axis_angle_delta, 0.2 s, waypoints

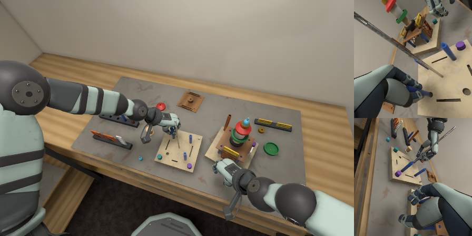R 390 -144 92, 0 0 -100, 71 71 0, 32, tips 13 17 105, 20 62 105, 5 62 105, -8 34 55. L 506 73 89, 0 -1 -100, -58 82 0, 3, tips 13 -29 104, 20 -43 106, 4 -46 105, -8 -37 47. Base. Camera 219 -87 675, 50 23 -83, 32 -94 -7

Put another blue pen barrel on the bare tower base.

right position: 0.0 0.0 0.0; gripper: 3.2; thumb: 0.0 0.0 0.0; index: 0.0 -0.1 0.0; middle: 0.0 0.0 0.0; ring: 0.0 0.0 0.0
left position: -0.1 0.0 -0.2; gripper: 0.0; thumb: 0.0 -1.0 -0.3; index: 0.0 -0.1 -0.1; middle: 0.0 0.5 -0.2; ring: 0.0 0.0 0.0
